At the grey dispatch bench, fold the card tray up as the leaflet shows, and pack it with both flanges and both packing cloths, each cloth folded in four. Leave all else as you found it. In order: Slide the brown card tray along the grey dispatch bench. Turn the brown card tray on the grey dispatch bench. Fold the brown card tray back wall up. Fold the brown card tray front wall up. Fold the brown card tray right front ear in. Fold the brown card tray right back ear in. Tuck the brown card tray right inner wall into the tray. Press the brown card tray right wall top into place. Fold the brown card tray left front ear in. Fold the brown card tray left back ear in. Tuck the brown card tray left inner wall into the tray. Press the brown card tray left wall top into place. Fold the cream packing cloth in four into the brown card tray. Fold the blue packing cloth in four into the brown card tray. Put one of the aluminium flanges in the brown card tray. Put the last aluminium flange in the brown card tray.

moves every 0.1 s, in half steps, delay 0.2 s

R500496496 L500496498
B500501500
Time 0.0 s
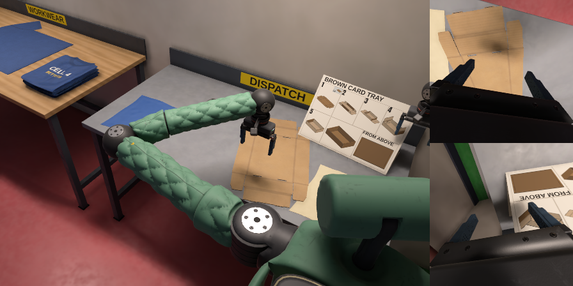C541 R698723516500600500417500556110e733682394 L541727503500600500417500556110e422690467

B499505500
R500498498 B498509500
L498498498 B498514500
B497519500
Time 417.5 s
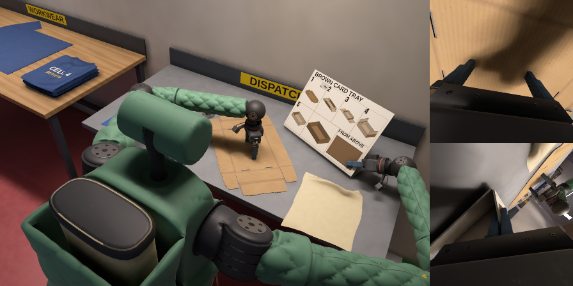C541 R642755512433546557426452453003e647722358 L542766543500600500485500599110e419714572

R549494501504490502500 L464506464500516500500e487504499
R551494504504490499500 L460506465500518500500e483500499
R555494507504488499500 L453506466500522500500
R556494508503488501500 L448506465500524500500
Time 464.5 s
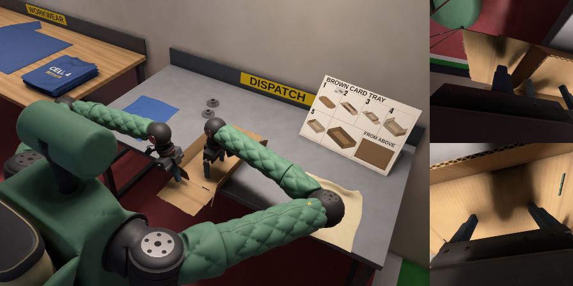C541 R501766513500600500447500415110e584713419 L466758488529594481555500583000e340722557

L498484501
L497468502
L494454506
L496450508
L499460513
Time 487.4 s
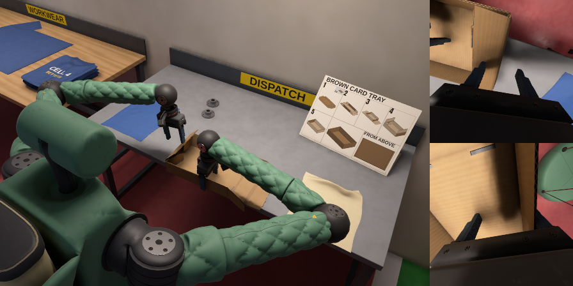C541 R496766496502600503452504413091e587720409 L461743531511599494414513549065e331703558

L515516490507500510500
L511518491506500508500e533498507
L507516493503500505500
L506512494502500503500
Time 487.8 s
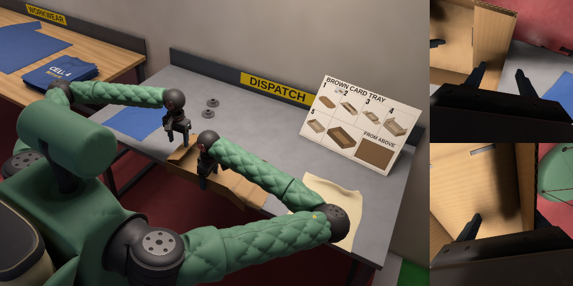C541 R496766496502600503452504413091e587720409 L464746530503600499413503549065e340703560

L504510495502500503500
hold
L502504496
hold
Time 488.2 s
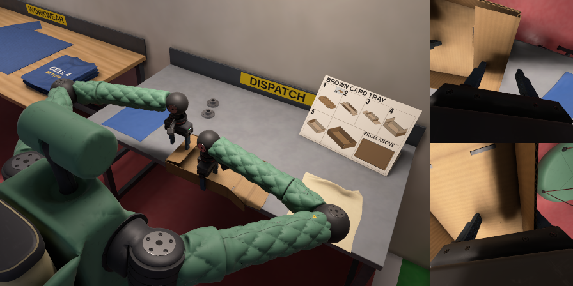C541 R496766496502600503452504413091e587720409 L464748529500600501413500549065e343702560

hold
hold
L498500497
L496498498
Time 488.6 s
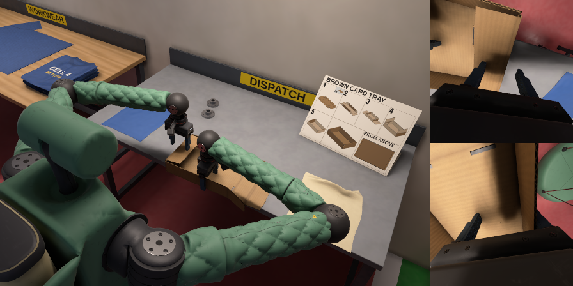C541 R496766496502600503452504413091e587720409 L464749529500600501413500549065e343703560

hold
L496498498
L494500499
L494500499
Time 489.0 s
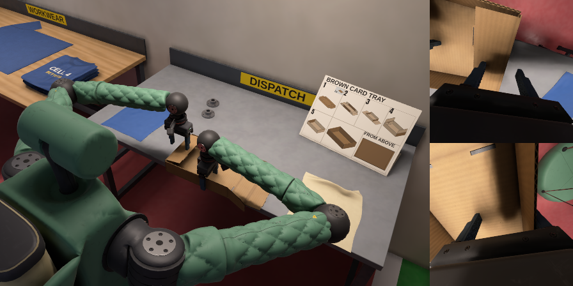C541 R496766496502600503452504413091e587720409 L464748530501600501413500549065e343703560

hold
hold
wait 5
L501504497
L501508497499500503497
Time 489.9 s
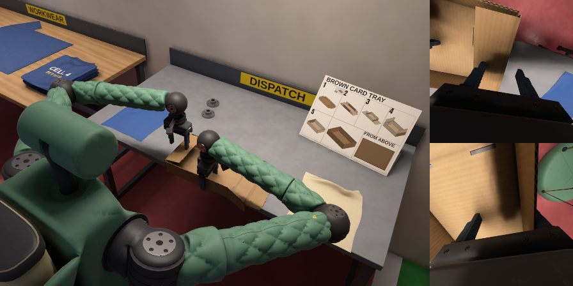C541 R496766496502600503452504413091e587720409 L464748530501600500413500549065e342702560

L502512496
L502514496
L502516496500500500497
L502516496500500500492
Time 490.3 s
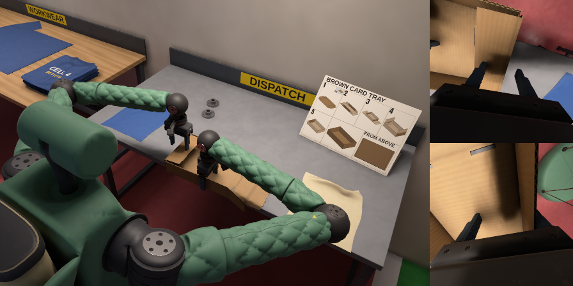C541 R496766496502600503452504413091e587720409 L464750530500600500413500549062e342703560

L499516496
L499516496
L501514497
L501510497
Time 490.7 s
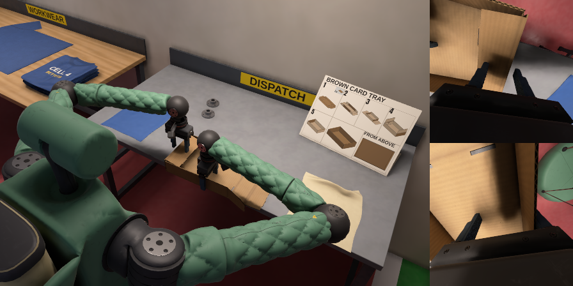C541 R496766496502600503452504413091e587720409 L465753529501600500413500549054e343705560

L501506497
L501506497501500502497
hold
hold
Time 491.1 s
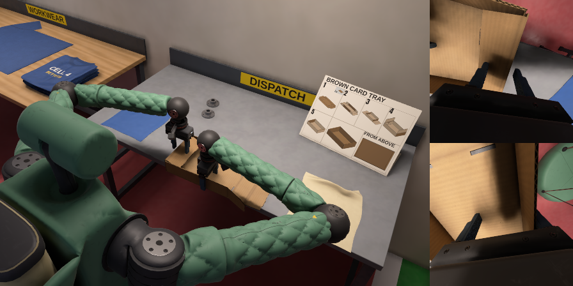C541 R496766496502600503452504413091e587720409 L465754529501600500413500549054e343706560

hold
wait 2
L496506498
L496510498500500500493
L498516497
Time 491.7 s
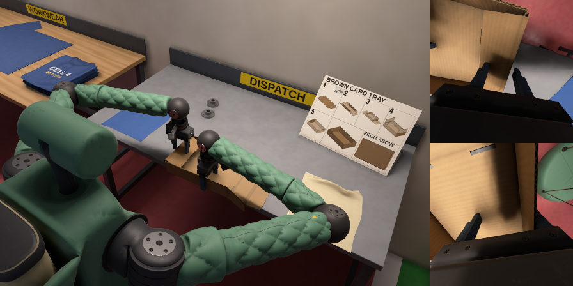C541 R496766496502600503452504413091e587720409 L465754529500600500413500549051e344706560

L498518497499500503487
L497520499499500503500
L496516501500500500493
L496516501
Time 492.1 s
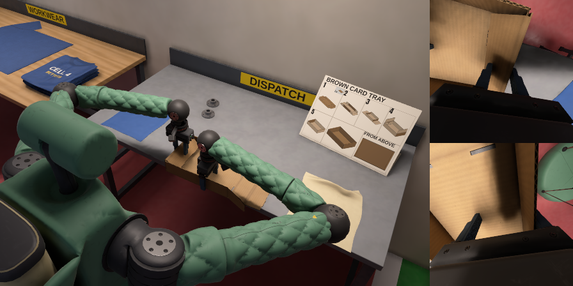C541 R496766496502600503452504412091e587720409 L465757529500600500413500549038e343707560

L496514501501500502493
L494514502
L494514502500500500496
L493512500
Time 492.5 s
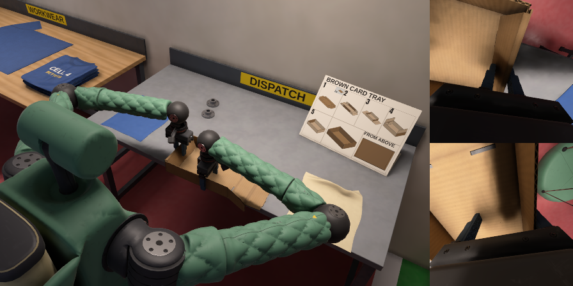C541 R496766496502600503452504412091e587720409 L464759529500600500413500549025e342708560

L493510500
hold
hold
hold
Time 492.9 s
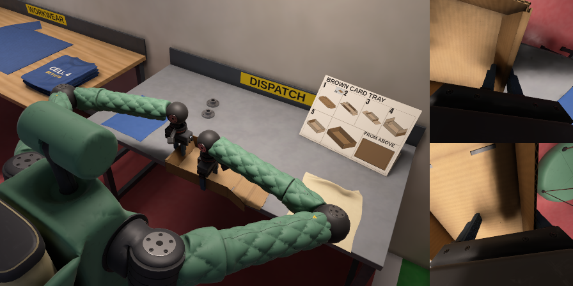C541 R496766496501600503452504412091e587720409 L464760530501600500413501549022e341709559

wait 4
L494508502
L496504501
L496502501
L496498501502500503497
L494496499
L494496499501500502495
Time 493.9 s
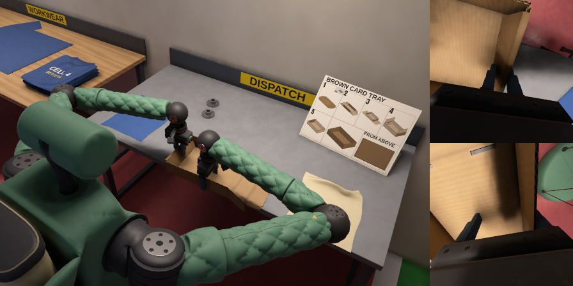C541 R496766496502600503452504412091e587720409 L464760530501600500413501549022e341709559

L493496500
L491494501
hold
L492496503
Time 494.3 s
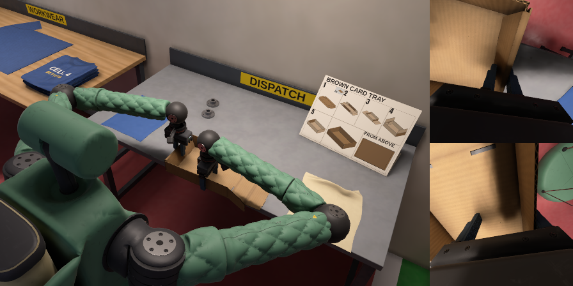C541 R496766496502600503452504412091e587720409 L464760530502600500413501549021e341709559

L492496503501500504505
R501514494492500503500
L492496503
hold
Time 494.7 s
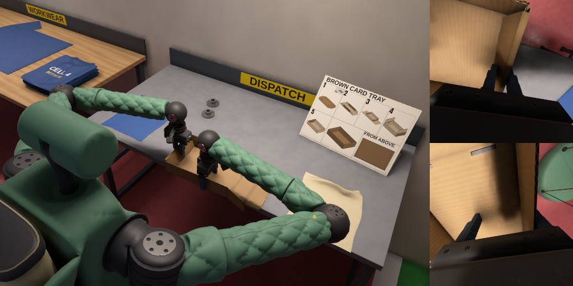C541 R495766496501600503453504412091e587720410 L463759530502600500413502549021e340709559

hold
hold
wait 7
L496496501502500503510
L497496499502500503514
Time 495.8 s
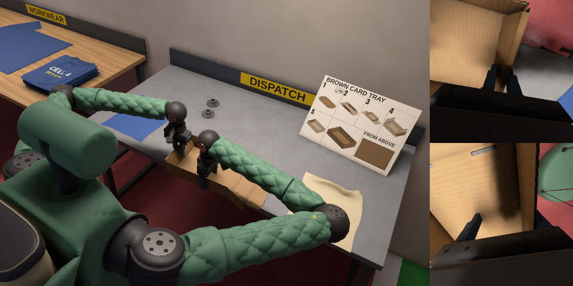C541 R495766496501600503453503412091e587720410 L463759530502600500413502549020e340709559

R501516494 L499498496
L503504493
R501518494 L504506495
L502508496
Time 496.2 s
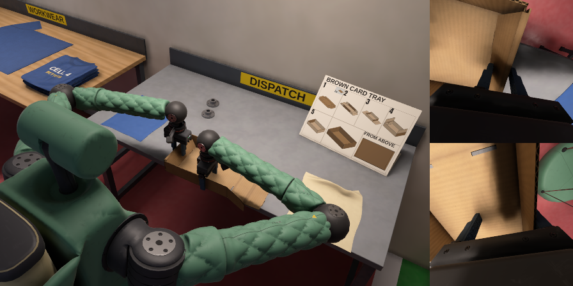C541 R495766496501600503453503412091e587720410 L463759530501600500413501549035e340708559

R501520494 L501510497
L501512497500498500503
L502510499
L502506499
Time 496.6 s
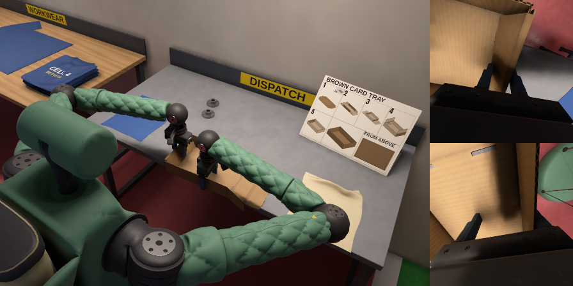C541 R495766496502600504453504412091e587720410 L463761529500600500413500549035e341709559

L502502499
hold
hold
L499498498
Le506492501
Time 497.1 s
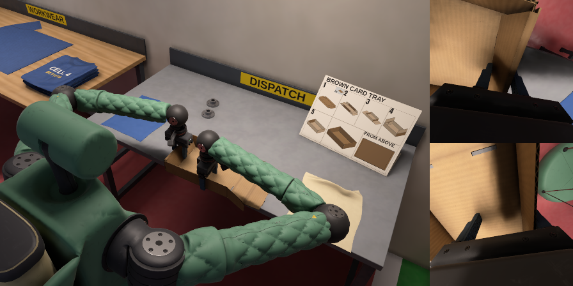C541 R495766496502600504453504412090e587720409 L464763529501600500412501548038e342710559

hold
hold
hold
L499498498501500502497
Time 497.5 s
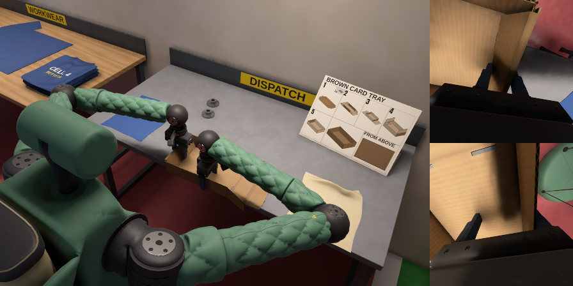C541 R495766496502600504453504412090e587720409 L464763529501600500412501548038e341709559

L497498499501500502495
L496496501
L496496501500500500497
L496496501
L496496501500500500497
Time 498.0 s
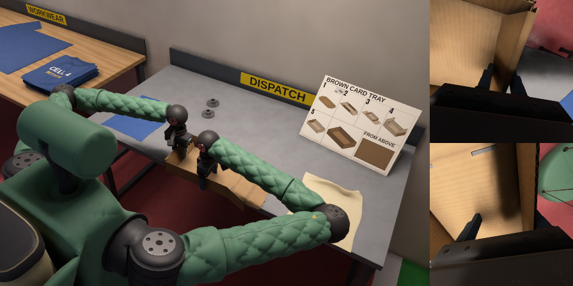C541 R495766496502600504453504412090e587720409 L463762530500600500412500548031e341709559

L496494501
L492494503501500502497
R502520492 L492494503
L491494504501500502495
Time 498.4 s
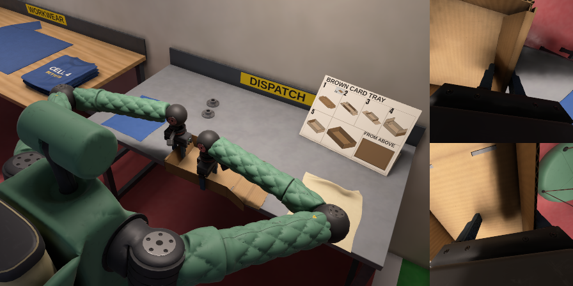C541 R495766496501600504453504412090e587720409 L463762530501600500413501549028e340709559

L491492504
L489492505501500504497
L489494505
hold
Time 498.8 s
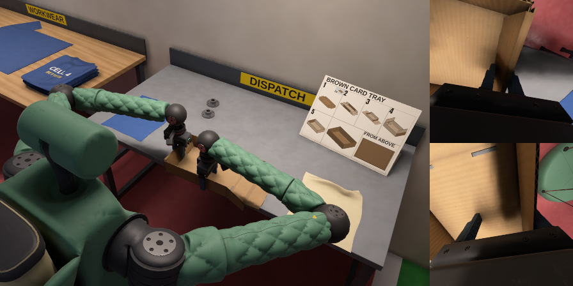C541 R495766496501600504453504412091e587720409 L463762530502600500413501549025e340709559

L491496504
hold
hold
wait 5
L491496504501500502497
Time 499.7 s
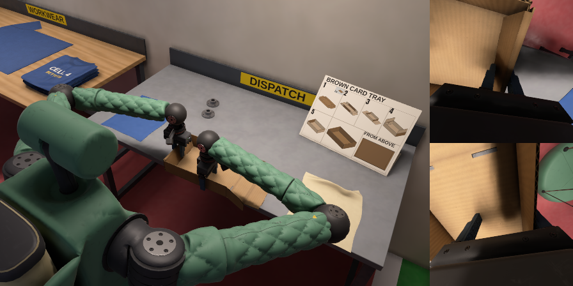C541 R495766496501600504453504412091e587720409 L462762530501600499413501549025e339709559

L489494505
hold
L489496505
L489496505503498505497
hold
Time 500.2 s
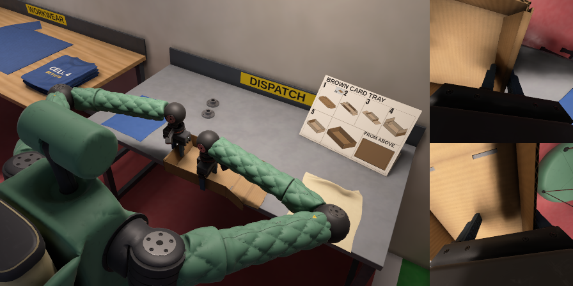C541 R495766496501600504454505412091e587720409 L462761530502600499413502549024e338708559

R503520493 L489494505502500503500
L489494505
L487494506
hold
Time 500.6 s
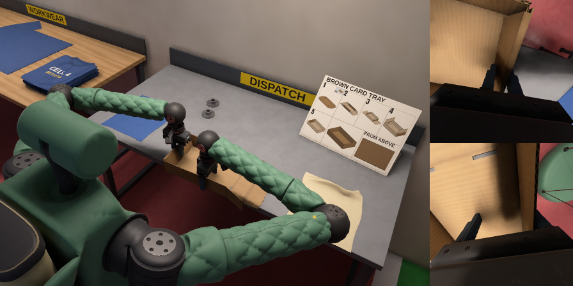C541 R495766496501600504454505412091e587720410 L462761530501600499413502549023e338708559

hold
hold
hold
hold
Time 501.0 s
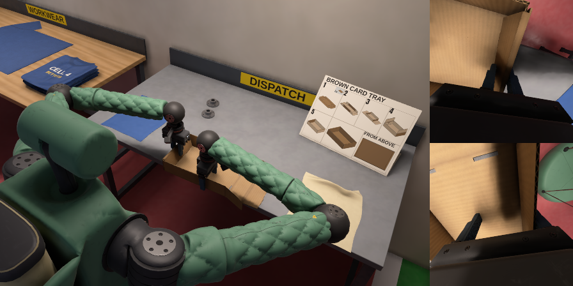C541 R495766496501600504454505411091e587720410 L461760531502600499413502549023e337708559

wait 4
L494498502502500503503
L496498501502500503510
L497500499
L501502497502498503504
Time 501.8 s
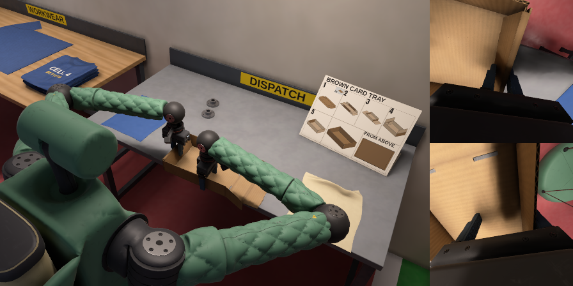C541 R495766496501600504454504411091e587720410 L461760531501600499413502549022e338708559

L504502495
L504504495
L502506496
L502506496
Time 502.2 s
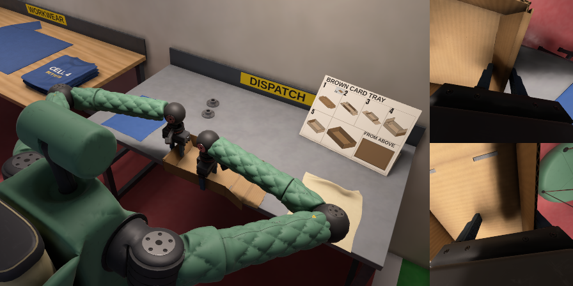C541 R495766496501600504454504411091e587720410 L461761531500600500412500548035e339708559

L501506497
L501508497500500500503
L502506499
L502504499
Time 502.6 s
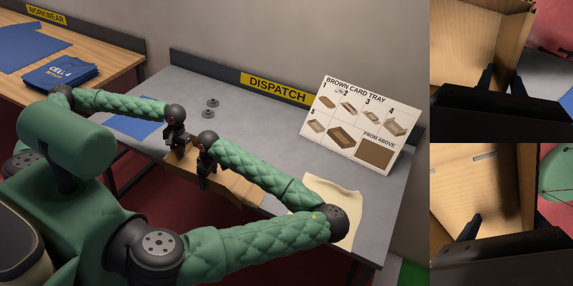C541 R495766496501600504454504411091e587720409 L461763530500600500412500548035e339709559

hold
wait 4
L499498498500500500497
hold
L499498498
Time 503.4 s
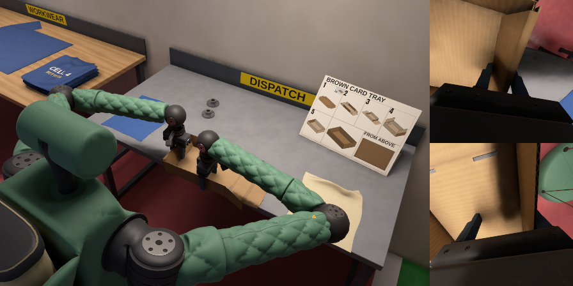C541 R495766496501600504454504411091e587720409 L461764530500600500412500548038e339710559

L497498499501500502495
L497498499501500502492
L497498499500500500495
L494496502500500500493
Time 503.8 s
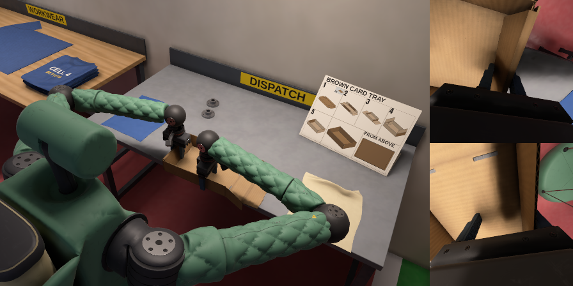C541 R495766496501600504454504411091e587720409 L461764530500600500412500548031e339710559

hold
L494498502502500503492
L494498502
L494498502502500503492
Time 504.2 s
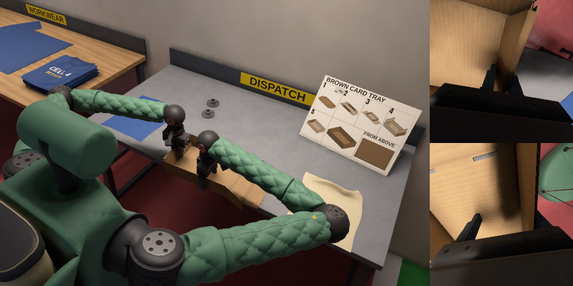C541 R495766496501600504454504411091e587720409 L461764530502600500412502548023e338710559

hold
L496498501501500504493
L496498501
L497498499502500503495
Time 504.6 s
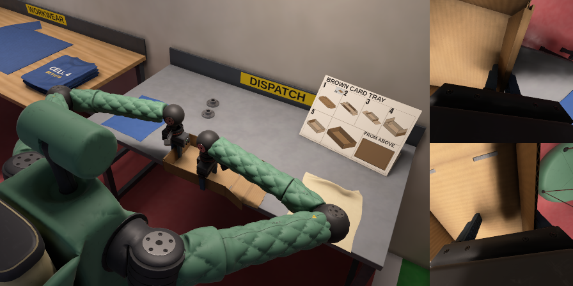C541 R495766496501600504454504411091e587720409 L461763531502600500413502549016e337710559

hold
hold
L499498498
L499498498500500500497
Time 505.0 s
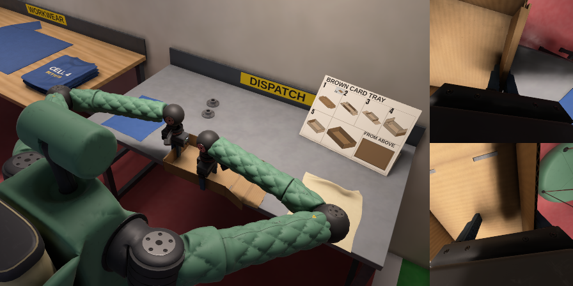C541 R495766496501600504454504412091e587720409 L460763531501600500413501549009e337709559

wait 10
L499500498
hold
L499502498
L499504498
L499506498
L499508498
L499510498
hold
L499512498
L499514498
L499516498
